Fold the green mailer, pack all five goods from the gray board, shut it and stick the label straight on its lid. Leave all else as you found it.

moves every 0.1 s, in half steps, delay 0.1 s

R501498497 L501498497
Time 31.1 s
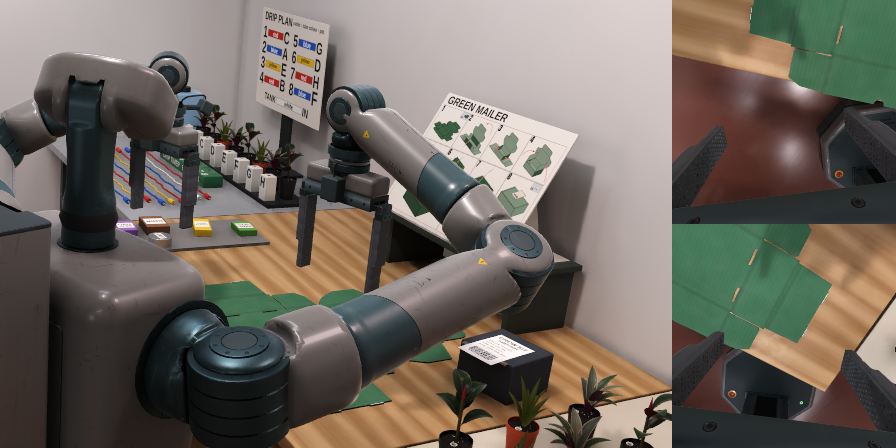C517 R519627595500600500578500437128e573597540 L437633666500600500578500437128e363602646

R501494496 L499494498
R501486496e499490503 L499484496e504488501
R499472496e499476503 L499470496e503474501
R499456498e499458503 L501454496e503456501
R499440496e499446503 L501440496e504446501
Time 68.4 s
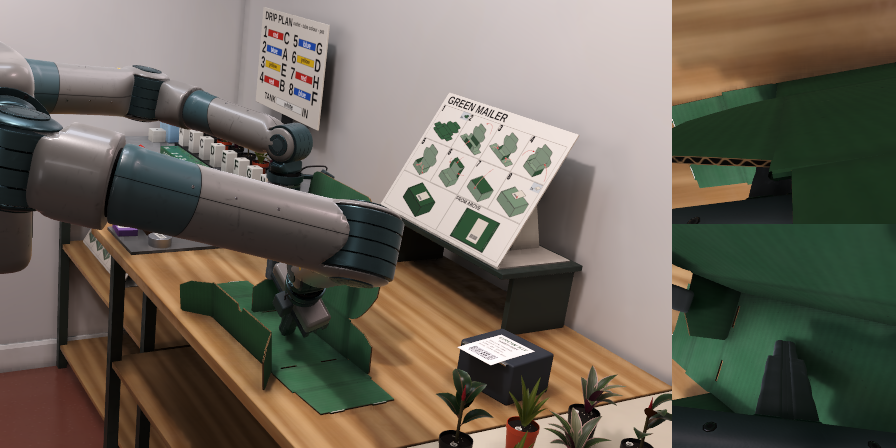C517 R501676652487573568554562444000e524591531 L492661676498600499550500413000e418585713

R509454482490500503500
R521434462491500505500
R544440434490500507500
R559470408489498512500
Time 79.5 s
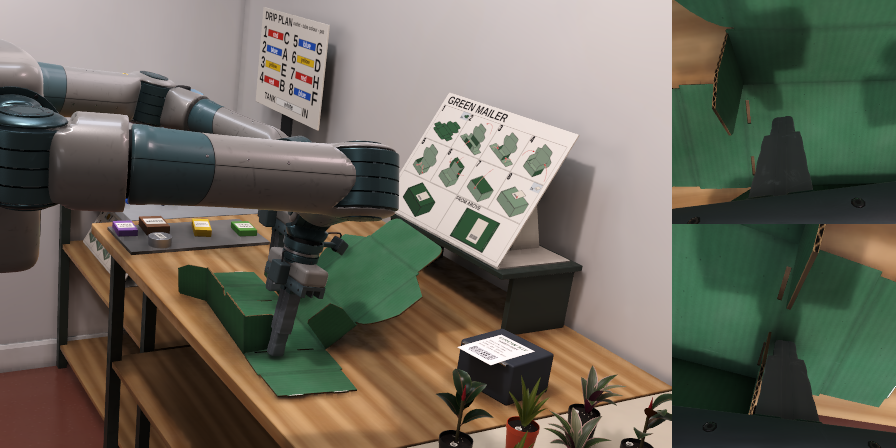C517 R497676624485598490553500415000e521576552 L492667677495600498550500413000e418586713

hold
R504502501
R525494498
R549484495501500497500
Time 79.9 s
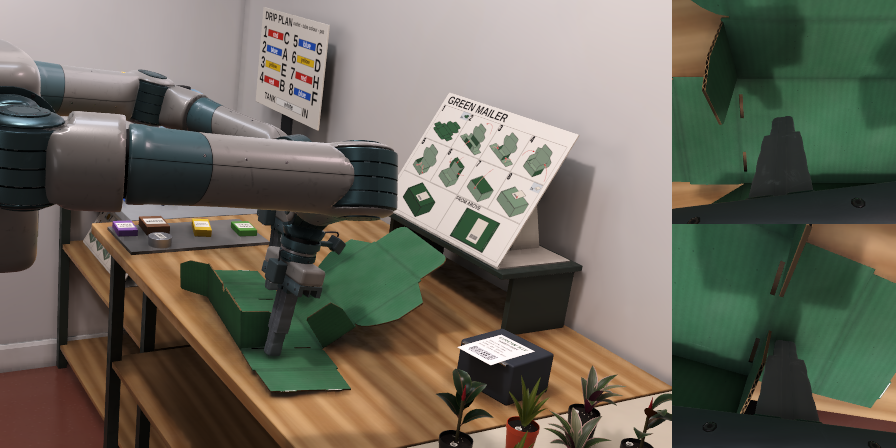C517 R496676623485598491553500415000e521576552 L492666676495600497550500413000e418586712

R565474481508500487500
R569470467517500474500e515456443
R560476445521500466500
R551484429521500468521
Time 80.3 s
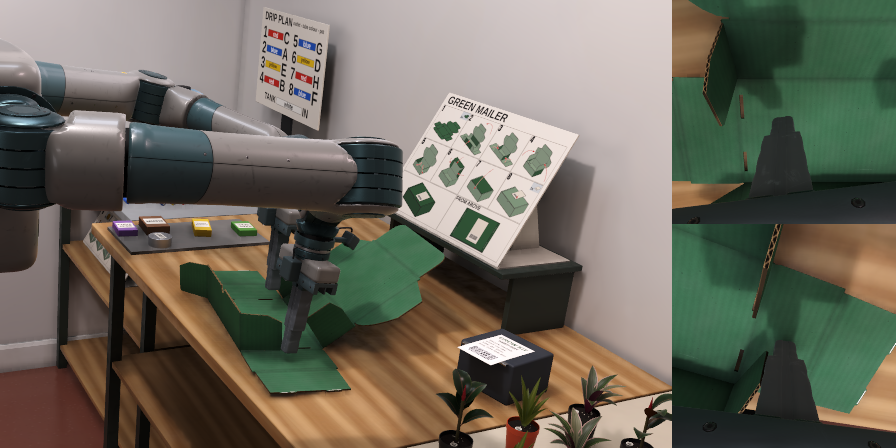C517 R505673621490599494553500415000e522573548 L492666676495600497550500413000e418586712

R557490421515500481500
R573496420509500495528
R588500422504500505500
R595502424502500508521
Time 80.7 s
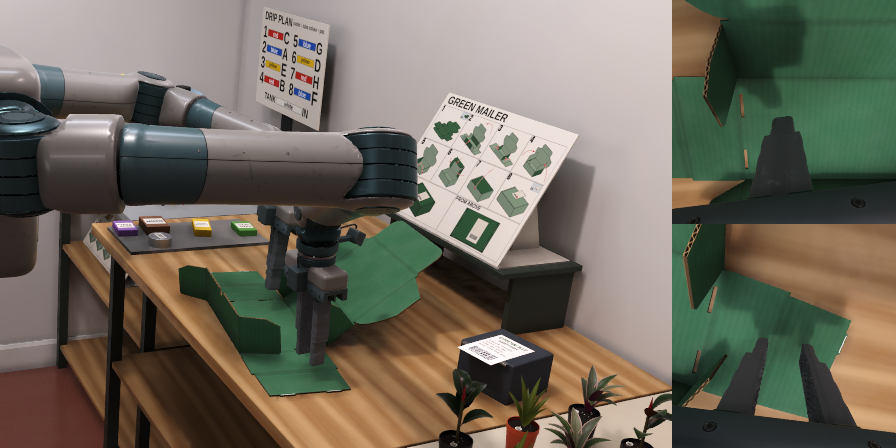C517 R514671611504600503553501415043e525567532 L492666676495600497550500413000e418587713

R595502424501500510500e503508424
R590500427501500508500
R567498447
R538498469
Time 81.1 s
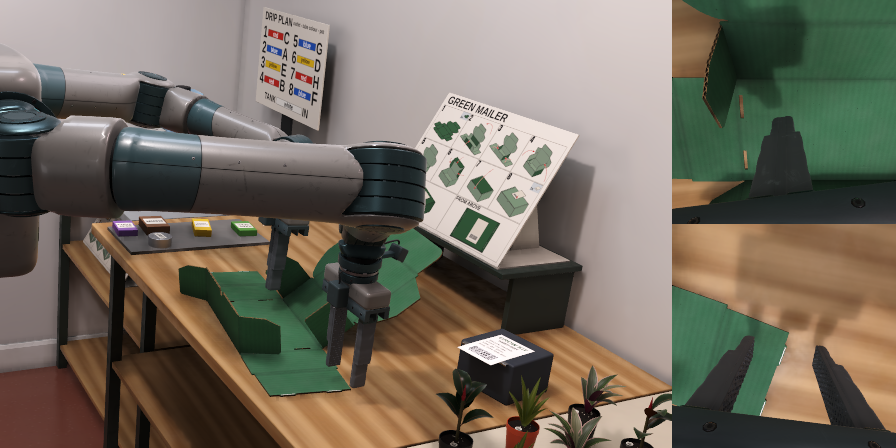C517 R530671599499600504553504415064e526568518 L492666676495600497550500413000e418587713

hold
R503498497500500500500
hold
hold
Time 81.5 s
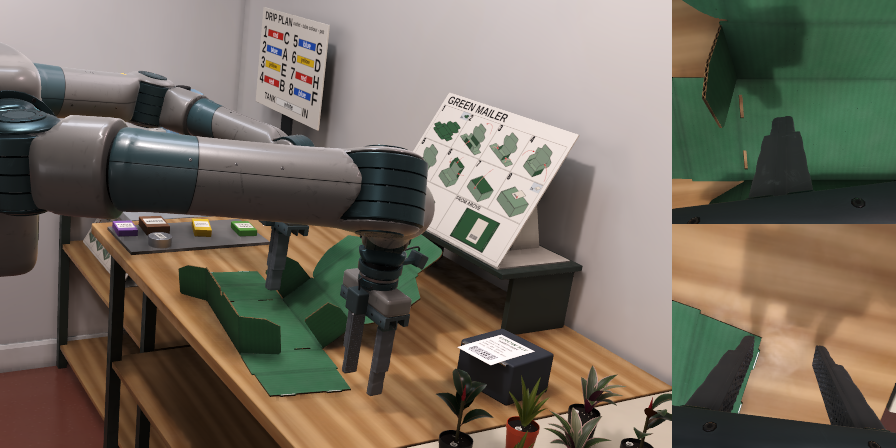C517 R535671595497600504553505415064e526569515 L492666676495600498550500413000e418587713

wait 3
R496498499 L496498499
R493496498
L495496497
R495496497
